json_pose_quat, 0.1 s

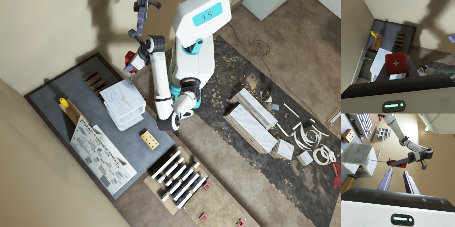R 350 -23 532, 4 100 0, 0 0 100, 40. L 380 174 501, 40 -16 -90, -39 -92 -1, 42. Base. Camera 312 692 1317, -16 -34 -93, -98 -3 18
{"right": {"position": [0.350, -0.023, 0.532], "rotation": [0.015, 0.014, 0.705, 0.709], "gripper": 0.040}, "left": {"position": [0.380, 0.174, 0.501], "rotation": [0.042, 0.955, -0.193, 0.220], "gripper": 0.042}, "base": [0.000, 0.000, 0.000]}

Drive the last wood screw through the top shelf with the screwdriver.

{"left": {"position": [0.380, 0.174, 0.490], "rotation": [0.042, 0.955, -0.193, 0.219], "gripper": 0.032}}
